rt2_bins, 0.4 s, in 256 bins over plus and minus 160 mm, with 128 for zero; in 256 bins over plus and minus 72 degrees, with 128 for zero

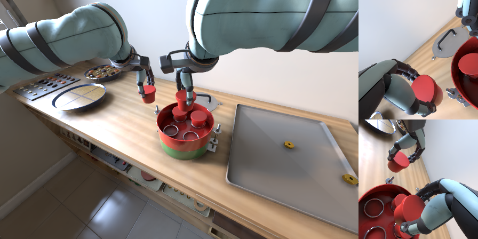R 518 18 223, 0 -1 -100, 94 35 0, 52, tips 13 7 104, 18 71 105, 4 72 105. L 585 148 199, 0 0 -100, -99 16 0, 53, tips 13 -7 104, 17 -72 105, 4 -72 105. Base. Head 4 29. Camera 218 12 414, 72 6 -69, 7 -100 -1

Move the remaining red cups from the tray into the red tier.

0 128 127 128 128 128 128 136 129 128 128 128 128 128 128 128 128 128 127 128 128 128 128 136 128 128 128 128 128 128 128 128 128 127 154 132 128 128
